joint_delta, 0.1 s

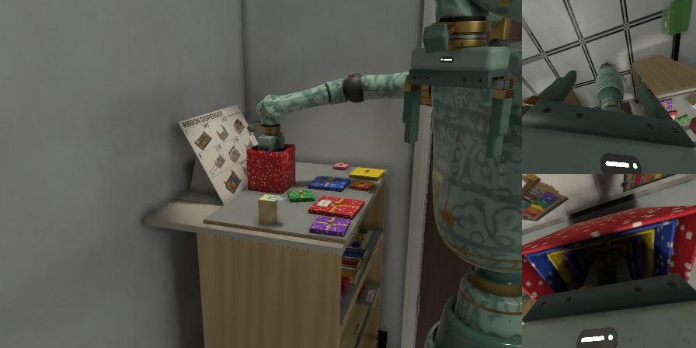R joints 88 68 -92 65 118 -93 58, 494 -565 80, 1 -2 -100, -53 -84 1, 20. L joints 143 72 -104 110 -126 146 -168, 379 379 368, 1 0 -100, 50 -86 0, 110. Torso joints 316. Base. Camera 700 948 502, -11 -95 -28, -99 12 -3

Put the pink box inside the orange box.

R504503501506501494504504 B500500500
